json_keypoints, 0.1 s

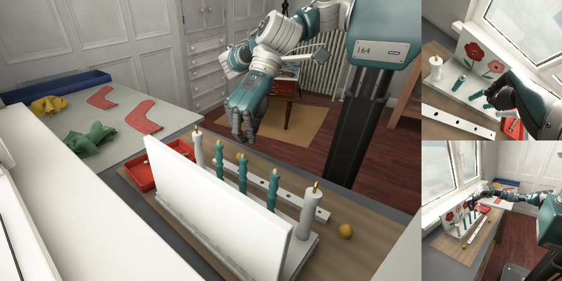R 596 -99 211, 0 0 -100, 100 -4 0, 0, tips 13 41 124, 24 49 125, 6 53 125, -10 41 61, -21 40 55. Base. Camera 952 134 484, -59 -59 -55, -68 73 -5
{"arm": {"points": [596.2, -99.1, 331.2, 585.6, -99.1, 211.3, 605.6, -99.8, 211.2], "thumb": [13.5, 41.3, 123.6], "index": [24.1, 48.9, 125.2], "middle": [6.2, 52.9, 124.7], "ring": [-9.6, 41.3, 61.0], "little": [-21.2, 39.7, 55.1]}, "base": [0.0, 0.0, 0.000]}

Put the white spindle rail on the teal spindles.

{"arm": {"points": [559.6, -98.7, 309.9, 531.2, -98.3, 190.0, 586.8, -99.9, 189.8], "thumb": [13.4, 18.3, 124.2], "index": [26.6, 73.4, 126.3], "middle": [6.2, 73.6, 125.3], "ring": [-9.6, 41.3, 62.9], "little": [-20.6, 39.7, 56.2]}}
